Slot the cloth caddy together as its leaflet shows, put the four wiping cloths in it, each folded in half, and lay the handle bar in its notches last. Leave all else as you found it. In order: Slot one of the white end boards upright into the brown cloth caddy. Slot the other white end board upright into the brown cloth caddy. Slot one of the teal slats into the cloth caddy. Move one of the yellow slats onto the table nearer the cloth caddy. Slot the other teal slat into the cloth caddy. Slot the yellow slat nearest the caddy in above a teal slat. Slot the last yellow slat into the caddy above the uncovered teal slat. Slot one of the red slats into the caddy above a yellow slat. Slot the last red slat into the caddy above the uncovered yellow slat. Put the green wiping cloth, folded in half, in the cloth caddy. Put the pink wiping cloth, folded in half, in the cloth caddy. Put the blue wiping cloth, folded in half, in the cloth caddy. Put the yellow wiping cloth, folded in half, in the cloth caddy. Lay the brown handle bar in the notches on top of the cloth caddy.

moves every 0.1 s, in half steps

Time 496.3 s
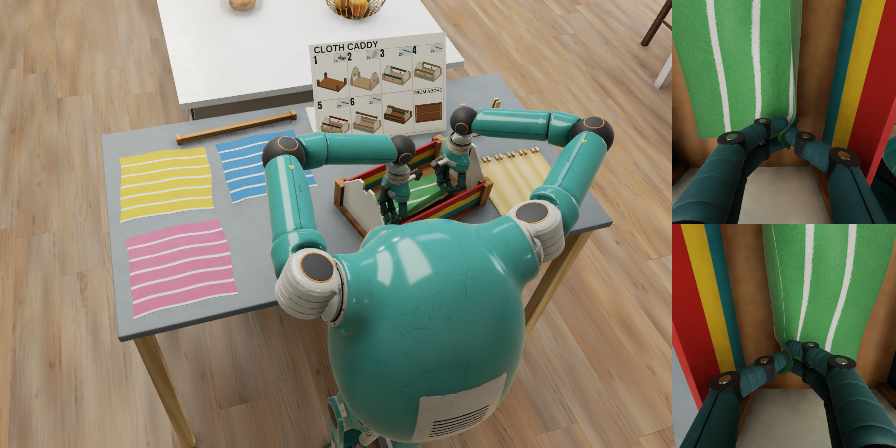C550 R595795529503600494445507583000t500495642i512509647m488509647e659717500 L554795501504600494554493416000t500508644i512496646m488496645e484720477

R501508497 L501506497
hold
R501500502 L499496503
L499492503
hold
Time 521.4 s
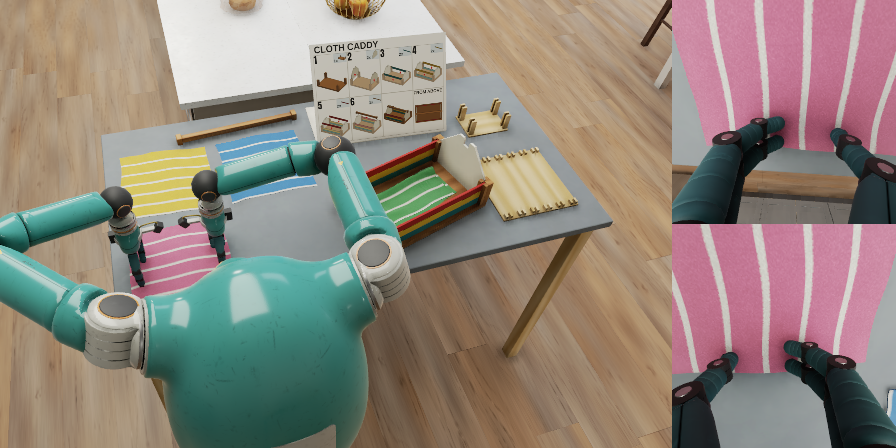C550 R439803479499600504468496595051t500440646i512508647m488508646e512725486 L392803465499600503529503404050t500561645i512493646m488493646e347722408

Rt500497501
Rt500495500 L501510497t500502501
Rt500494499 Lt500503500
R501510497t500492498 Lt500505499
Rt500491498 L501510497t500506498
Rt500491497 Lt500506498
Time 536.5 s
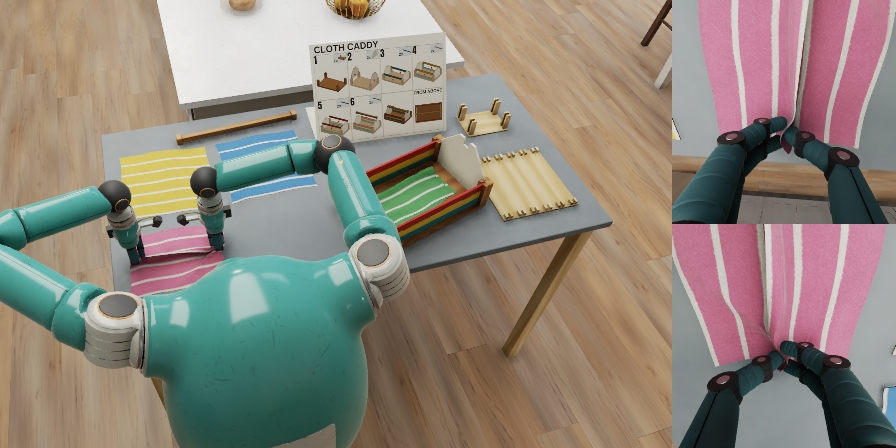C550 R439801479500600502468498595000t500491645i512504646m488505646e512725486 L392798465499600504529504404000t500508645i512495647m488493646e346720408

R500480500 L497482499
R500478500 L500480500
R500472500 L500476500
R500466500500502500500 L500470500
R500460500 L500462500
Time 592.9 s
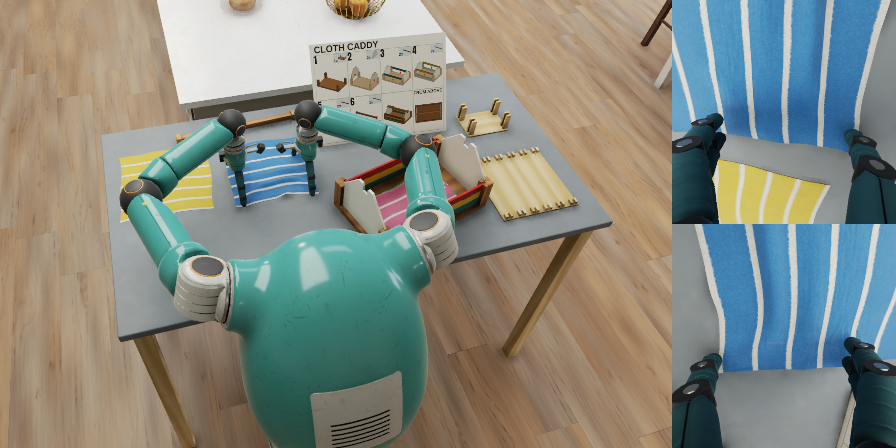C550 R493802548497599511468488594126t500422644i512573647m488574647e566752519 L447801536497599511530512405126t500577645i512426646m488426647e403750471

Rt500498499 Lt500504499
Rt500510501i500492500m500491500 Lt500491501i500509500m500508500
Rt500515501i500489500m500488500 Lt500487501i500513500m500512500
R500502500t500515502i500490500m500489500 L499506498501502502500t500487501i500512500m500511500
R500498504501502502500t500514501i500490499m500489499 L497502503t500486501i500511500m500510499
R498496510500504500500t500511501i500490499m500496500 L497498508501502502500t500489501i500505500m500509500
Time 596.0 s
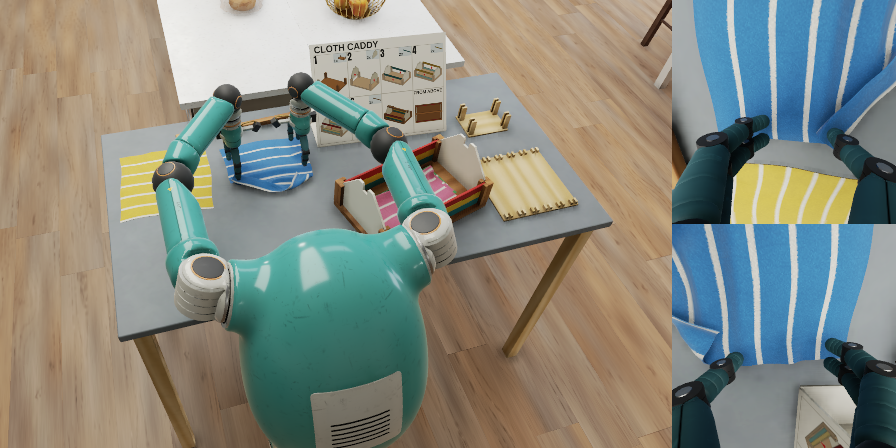C550 R488799568499600503468496595089t500446645i512553647m488552647e547746518 L443799554498600504529504404062t500557645i512477649m488478649e420745481

Li500512498m500512498
Li500512498m500512498
Li500510498
Rt500497500i500492500m500490500 Li500506499
Ri500483500m500483500
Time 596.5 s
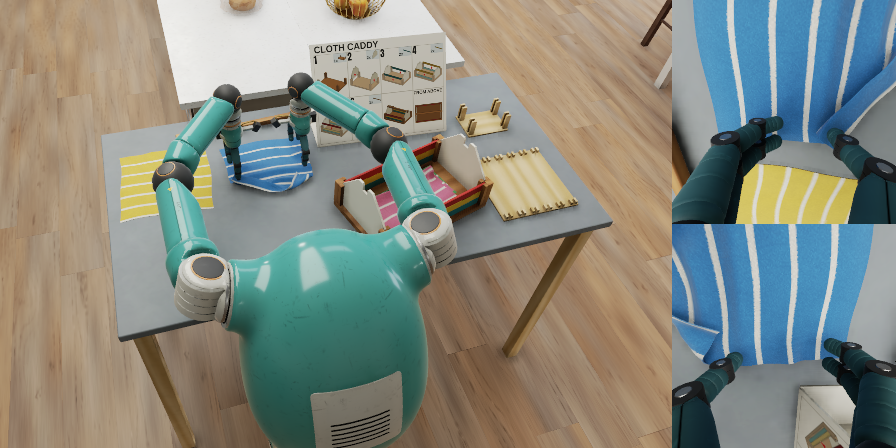C550 R488799568499600503468496595086t500445645i512549647m488548647e547746518 L443799554498600504529504404048t500557645i512491647m488491647e420745481

Ri500488502m500489502 Lm500501500
Ri500490502m500491502
Ri500491502m500491502
Ri500489501m500489501
Ri500488500m500489500
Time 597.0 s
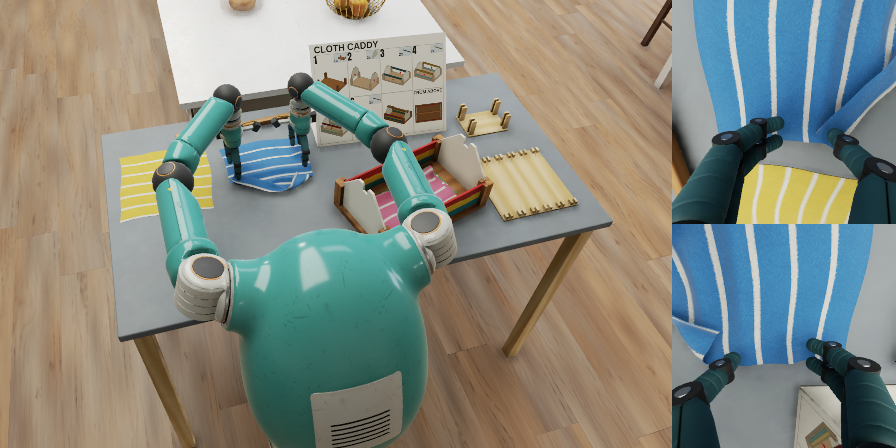C550 R488799568499600503468496595071t500443645i512531649m488531649e547746518 L443799554498600504529504404048t500557645i512492646m488492647e420745481

Ri500488499m500488499
Ri500488499m500488499
Ri500488499m500489499
Ri500489499m500489499
Ri500489498m500489498
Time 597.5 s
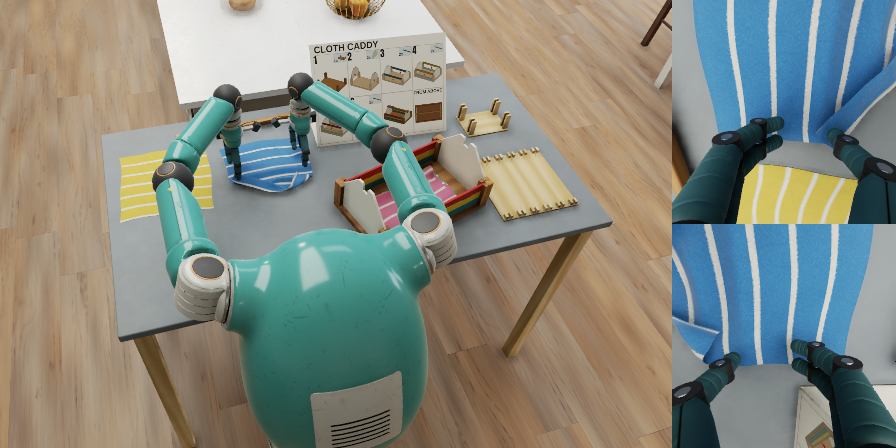C550 R488799568499600503468496595054t500443645i512514648m488514648e547746518 L443799554498600504529504404048t500557645i512492646m488492647e420745481

hold
hold
Rm500498500 L500500496
L503500488
L505502481
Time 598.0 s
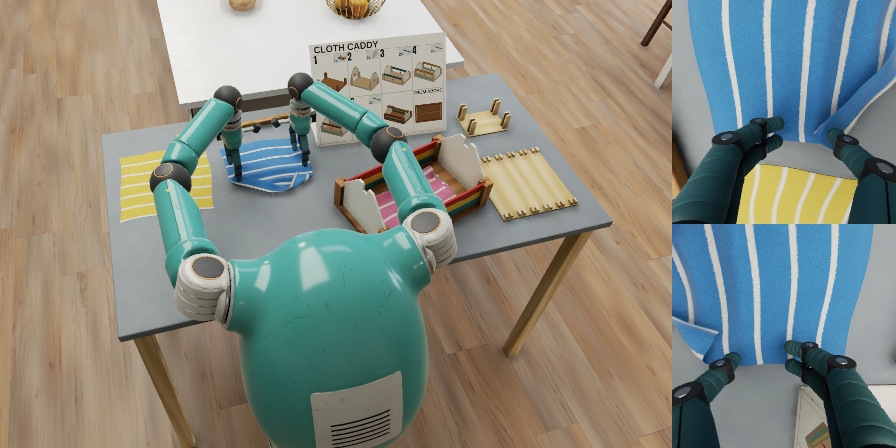C550 R488799568498600503468497595048t500443645i512508647m488508647e547746518 L443799552498600504529504404048t500557645i512492646m488492647e419746480

L506502478
L507502475
L509500475
L507500475
L507502475
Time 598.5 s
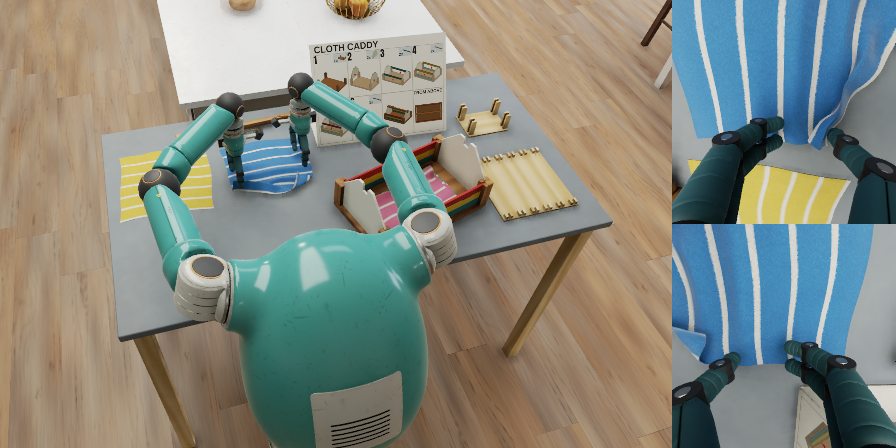C550 R488799568498600503468497595048t500443645i512508647m488508647e547746518 L445799545498600504529504404048t500557645i512492646m488492647e413748477

L506502473
L508500473e481498491
L507500475
L507502475
L509502475
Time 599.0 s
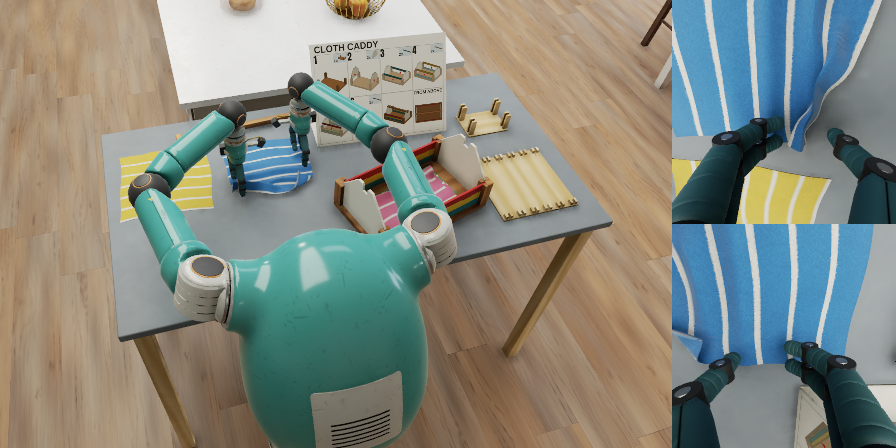C550 R488799568498600503468497595048t500443645i512508647m488508647e547746518 L447800538498600504529504404048t500557645i512492646m488492647e408749474

L507500475
L507500480
L503502488
L501502493
L501500497
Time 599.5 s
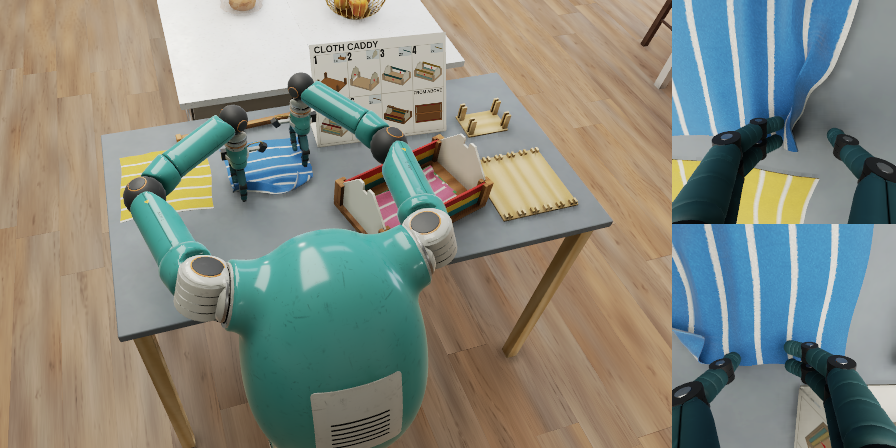C550 R488799568499600503468497595048t500443645i512508647m488508647e547746518 L448800534498600504529504404048t500557645i512492646m488492647e405750472

hold
hold
L500494500
L500486500
L500480500
L500478500
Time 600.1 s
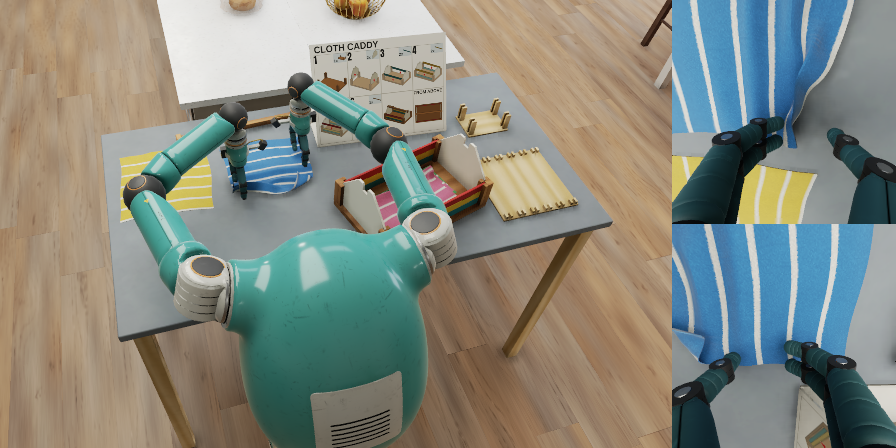C550 R488799568499600503468496595048t500443645i512508647m488508647e547746518 L449797534498600504529504404048t500557645i512492646m488492647e405748472

L501476502
L501476502
L500480500
L500484500
L500490500
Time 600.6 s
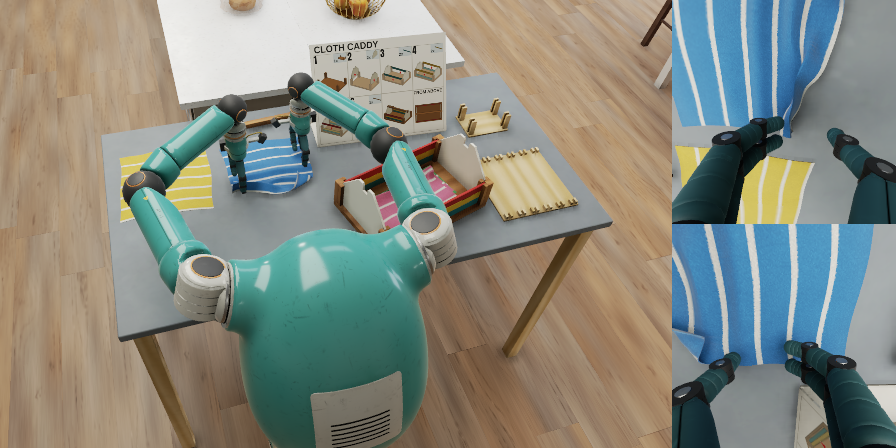C550 R488799568499600503468497595048t500443645i512508647m488508647e547746518 L449791534498600504529504404048t500557645i512492646m488492647e405745473

hold
hold
hold
L499500503
L498500510
L496502517
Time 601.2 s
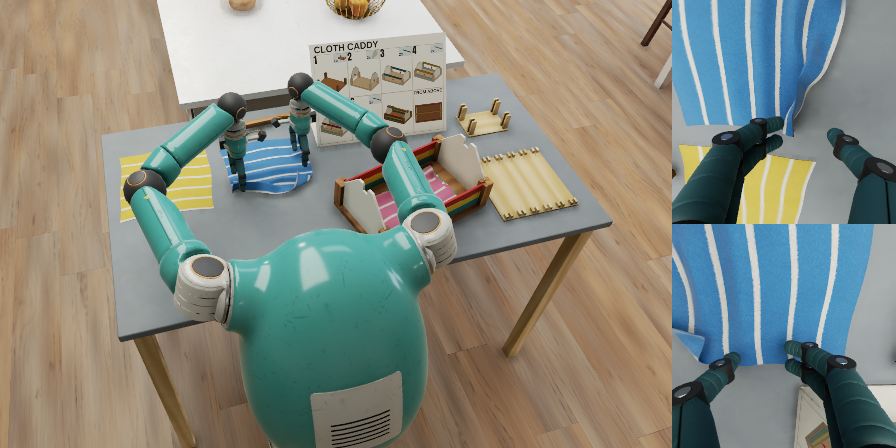C550 R488799568499600503468496595048t500443645i512508647m488508647e547746518 L448791536498600504529504404048t500557645i512492646m488492647e406745473

L492502527
L489502535
L486502543497500499500
L486504548
L488506547
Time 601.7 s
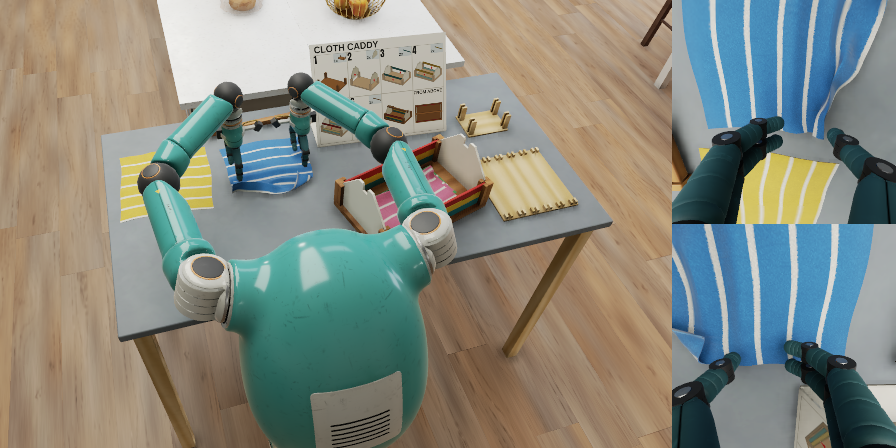C550 R488799568499600503468496595048t500443645i512508646m488508647e547746518 L445792547499600502529502404048t500557645i512492646m488492647e413744477

L489512544
L489518535
L491524525
L495522518
L497516512
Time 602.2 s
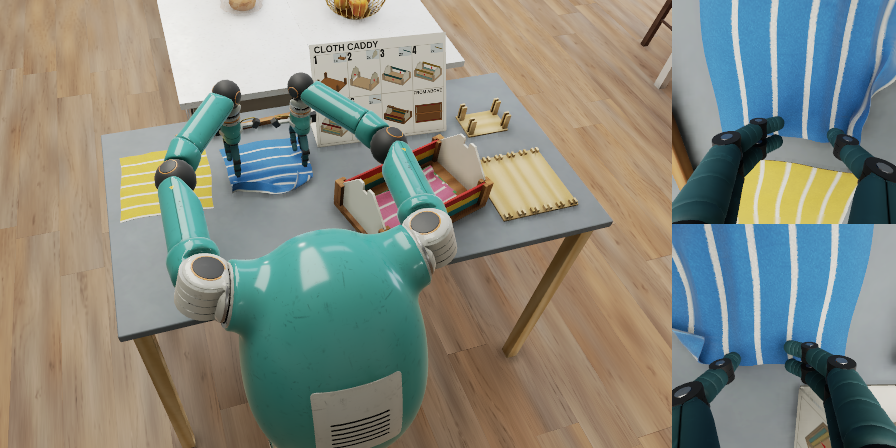C550 R488799568499600503468497595048t500443645i512508647m488508647e547746518 L443797554499600502529502404048t500557645i512492646m488492647e422744481

L498510505
hold
L500502500
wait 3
R500504500 L500506500
R500510500 L500512500
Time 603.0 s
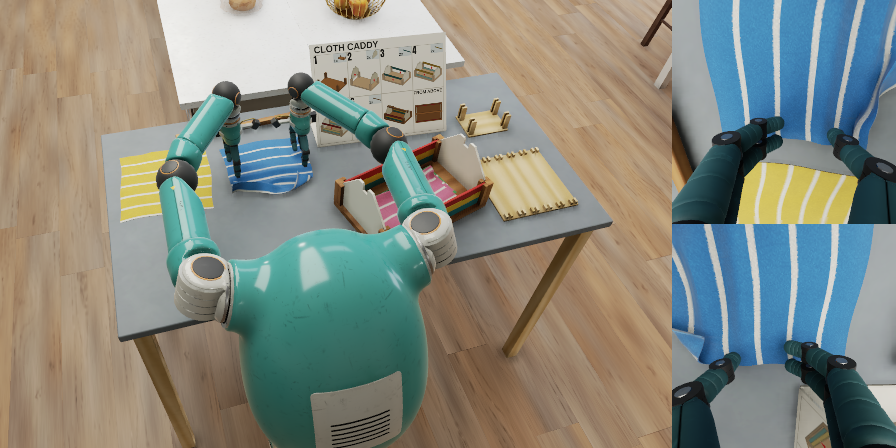C550 R488800568498600503468496595048t500443645i512508647m488508647e547746518 L442798555499600503529503404048t500557645i512492646m488492647e422745481

R500512500 L500516500
R500510500 L500514500
R500508500 L500512500
R500508500 L500508500
L500504500
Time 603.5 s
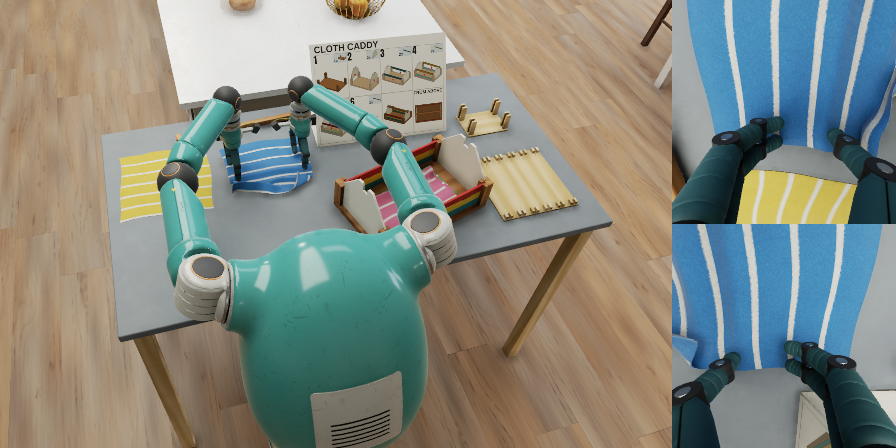C550 R488802568498600503469497595048t500443645i512508647m488508647e547748518 L442802555499600502529503404048t500557645i512492646m488492647e423747481

L500502500
hold
hold
hold
R500504500 L500504500
R500508500 L500510500
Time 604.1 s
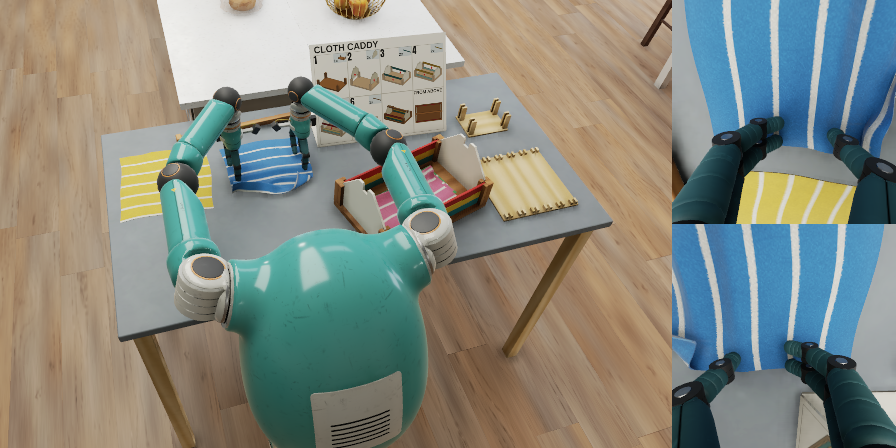C550 R488803568498600503468497595048t500443645i512508646m488508647e547748518 L442803555499600503529503404048t500557645i512492646m488492647e423747481

R500512500 L500512500
R499510503 L500514500
R499512503 L500516500
hold
R500512500 L500514500
hold
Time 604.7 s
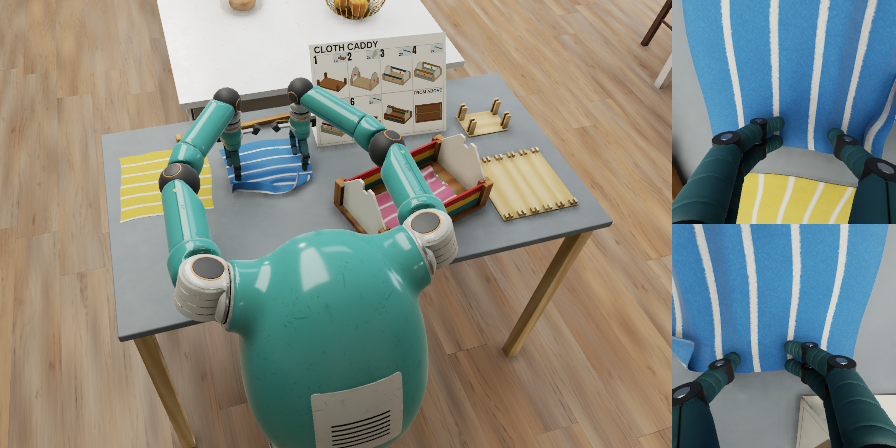C550 R488804568499600503468497595048t500443645i512508646m488508647e546748518 L442803555499600502529503404048t500557645i512492646m488492646e423747481

hold
hold
L500512500
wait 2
Lt500476500
Lt500479502
Lt500474499
Lt500476498
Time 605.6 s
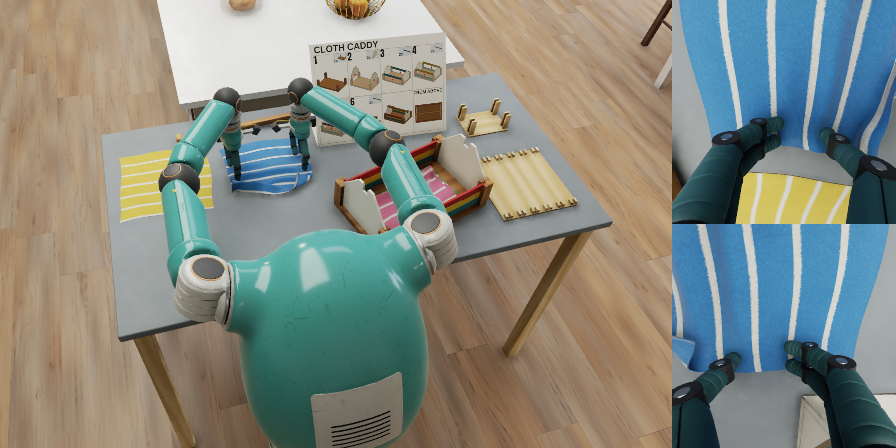C550 R488804568499600503468497595048t500444645i512508646m488509647e546748518 L443803554499600502529502404038t500546646i512492646m488490647e423747481

R499512503 Lt500477498
Lt500481498
Lt500482498
Lt500483497
Lt500483497
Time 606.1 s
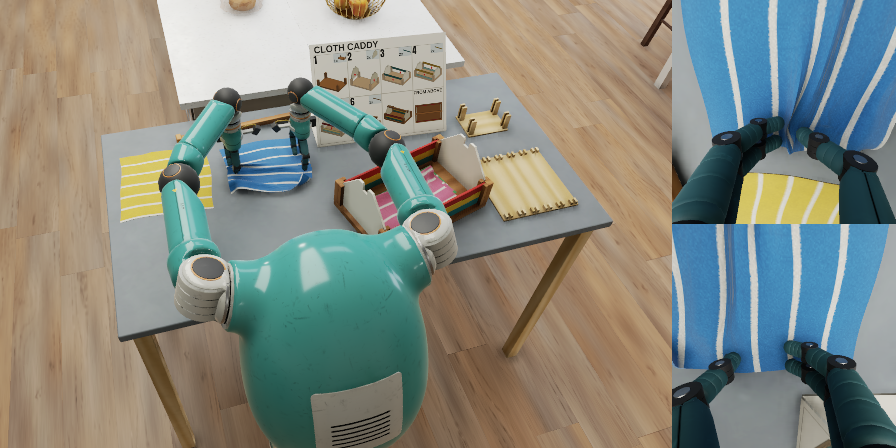C550 R488804568499600503468497595048t500443645i512508646m488508646e546748518 L442803555498600502529503404010t500520644i512492646m488491646e423747481

Lt500484496
Lt500485496
Lt500484495
Lt500485495
Lt500489496
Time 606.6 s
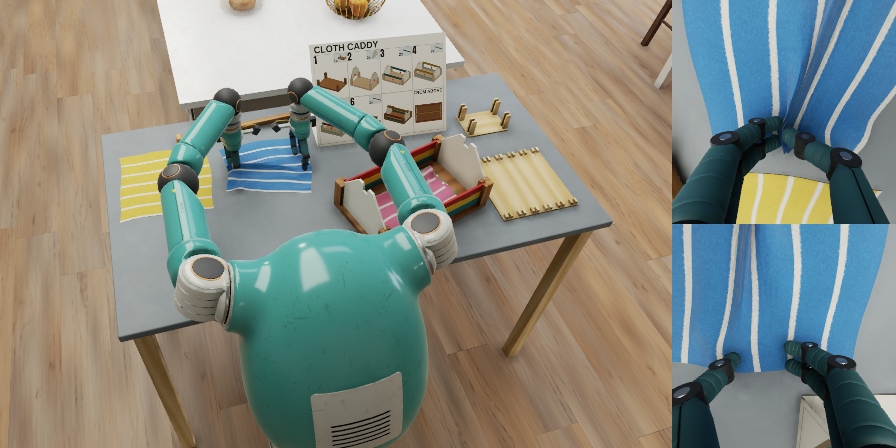C550 R488804568499600503468497595048t500443645i512508646m488508647e546748518 L442803554498600503529503404000t500506642i512490647m488491647e423747481

hold
Rt500515500
Rt500523501
hold
Rt500524498
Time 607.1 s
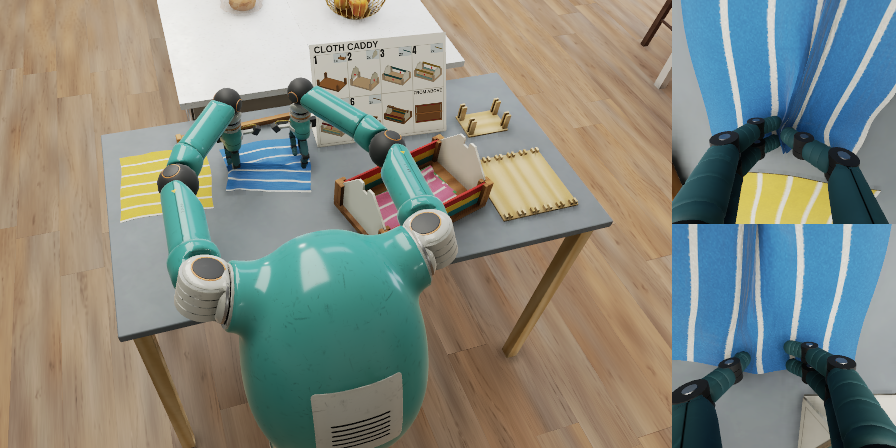C550 R488804567499600502468498595036t500455646i512508646m488509647e546748518 L443803554498600503529503404000t500505642i512489647m488490647e423747481

Rt500526495
Rt500526494
Rt500521494
Rt500514498
Rt500511500
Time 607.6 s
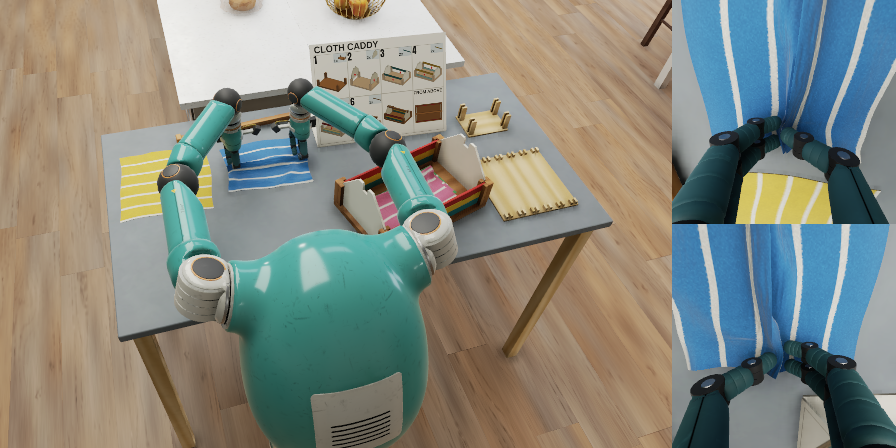C550 R488804568499600503468496595007t500484641i512508646m488508646e546749518 L443803554499600503529503404000t500505642i512489647m488490647e423747481

Rt500511500
Rt500513498
Rt500514496
Rt500512497
hold
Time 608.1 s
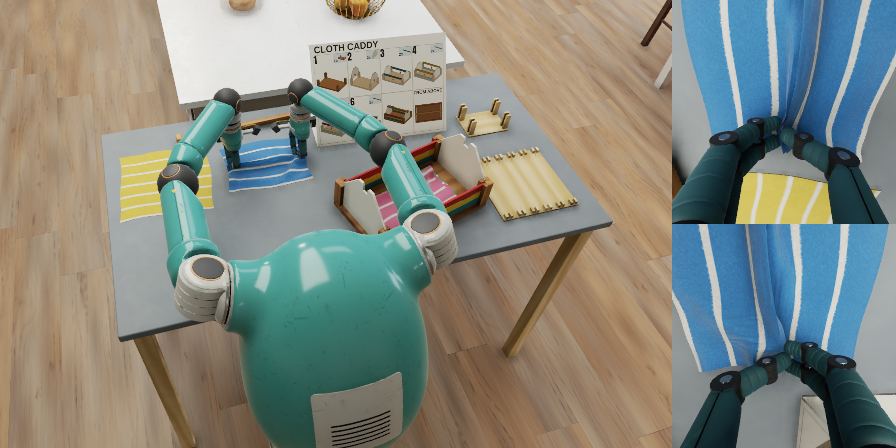C550 R488804568498600504468496595000t500500640i512508646m488507646e546749518 L443803554499600503529503404000t500505642i512489647m488490647e423747481

Rt500506498
hold
Rt500494505i500496500m500497500 Lt500504502i500504498m500504498
Rt500495505m500496500 Lt500496499i500511496m500510496
Ri500495500 Lt500487493i500517492m500516492
Rt500500502i500495500m500496500 Lt500484491i500518491m500518491
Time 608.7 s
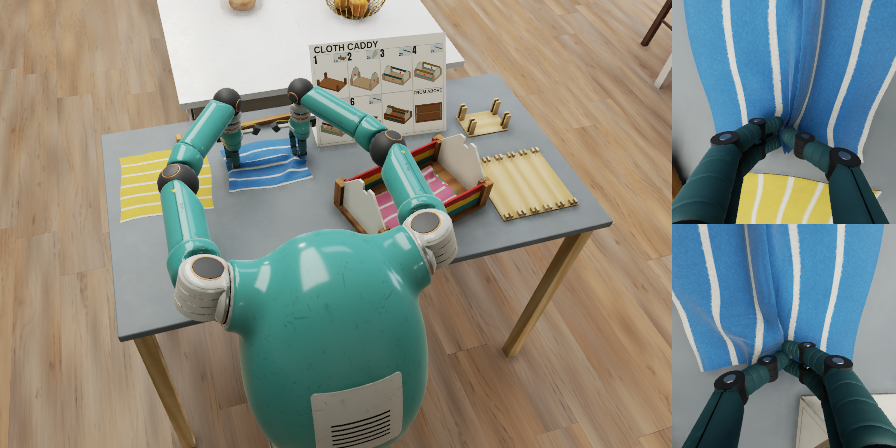C550 R488804568498600504468496595000t500497644i512506647m488505647e546749518 L442803555499600503529503404000t500506642i512491646m488491646e423747481

Rt500501502i500495500m500495500 Lt500484492
Rt500500501i500498499m500497499
Rt500506497i500491496m500492496
Rt500515491i500485492m500485492
Rt500520487i500480489m500481490
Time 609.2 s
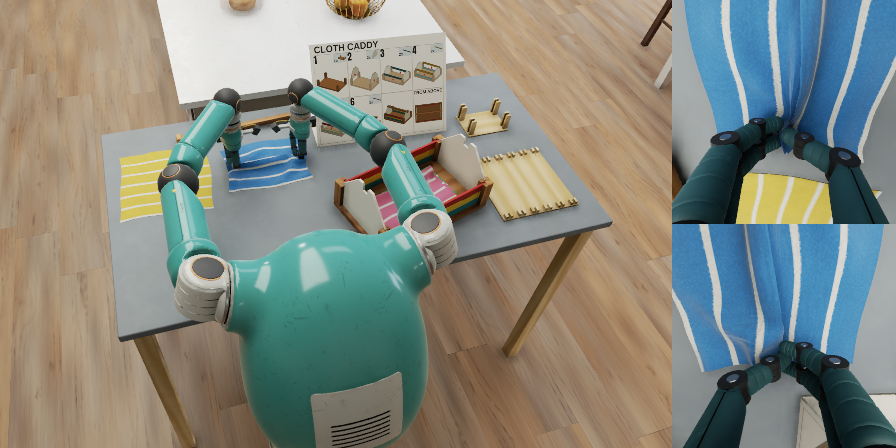C550 R488804568498600504468496595000t500500643i512503646m488502646e546749518 L442803555498600503529503404000t500506642i512491646m488491646e423747481

Ri500482490
Rt500518489
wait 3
R501508502 L498510501
hold
R501506502 L498508501
hold
Ri500482491
hold
hold
R502502499m500485492 L498504501
R502498499 L498500501
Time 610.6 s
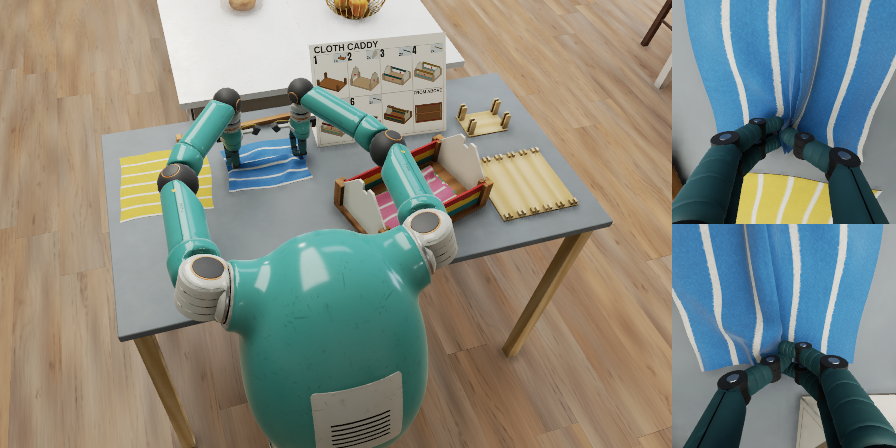C550 R488804568498600503468496595000t500500643i512501646m488500645e546749518 L442803554499600503529503404000t500506642i512491646m488491646e423747481

R501494502 L498494501
R500488500 L498490501m500517492
R499486498 L500486500i500516492
R500484500 L502484499
R500484500 L502484499
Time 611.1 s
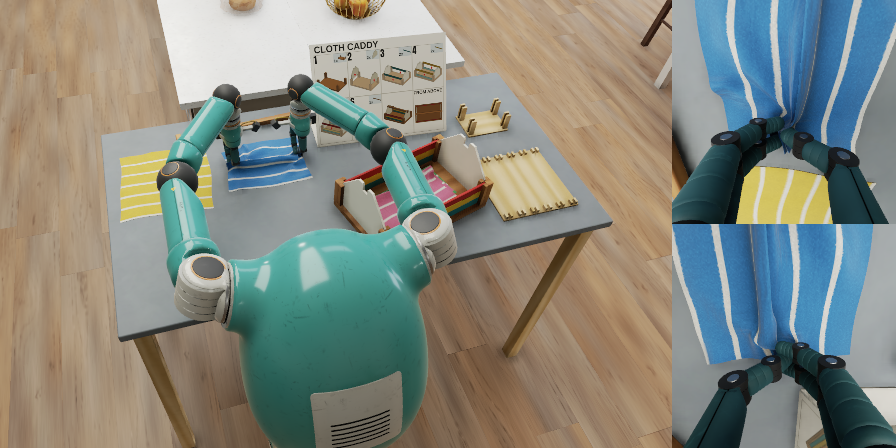C550 R488800568499600503468496595000t500501643i512499645m488501645e547747518 L442799555499600503529503404000t500505642i512492646m488492646e423746481

R502484499 L500484500
R501484497 L499484498
R499484498 L499484498
R500486500 L500486500
R500488500 L500488500
